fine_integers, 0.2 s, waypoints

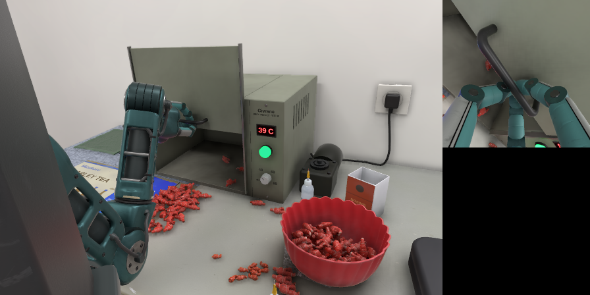R 480 -313 192, 60 -72 -35, -55 -69 47, 0, tips 0 -7 151, 5 3 151, -4 3 151. Camera -256 -140 441, 87 -30 -40, -36 -93 -7
48005,-31316,19221,20814,-3692,11182,0,0,-689,15109,460,265,15121,-447,258,15079

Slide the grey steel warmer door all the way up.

47848,-31189,19730,20699,-3686,11286,4475,0,2283,12862,-3078,-1741,11456,3010,-1738,11480
